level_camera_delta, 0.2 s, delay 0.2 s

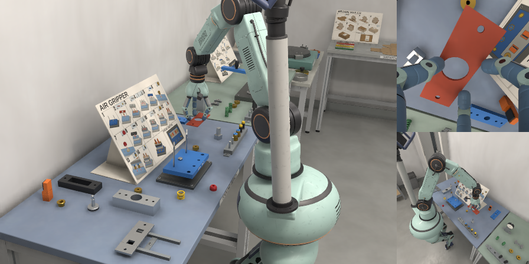R 12 652 1617, 0 100 1, -92 0 38, 50, tips 0 -33 147, 27 18 146, -28 18 146. Base. Camera 768, 1 41 91, 100 -3 0

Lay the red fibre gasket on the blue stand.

R478457415499499499485t500506498i498496499m502496499 B500500500
